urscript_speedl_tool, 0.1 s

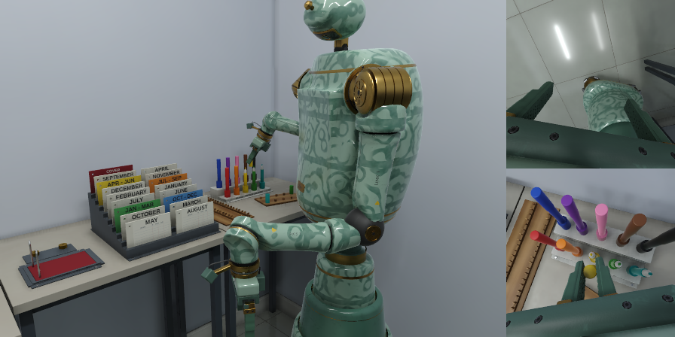R -17 356 1692, -47 87 16, 32 0 95, 17. L -23 547 793, 0 100 0, -18 0 98, 110. Base. Camera 1321, 0 23 97, 100 1 0

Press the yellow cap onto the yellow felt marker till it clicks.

speedl(in_tool([0.068, 0.006, 0.039, 0.00, 0.00, 0.00]), a=5) # right
rq_move(255) # right
speedl(in_tool([0.000, 0.000, 0.000, 0.00, 0.00, 0.00]), a=5) # left
rq_move(0) # left
set_base([0.000, 0.000, 0.00])
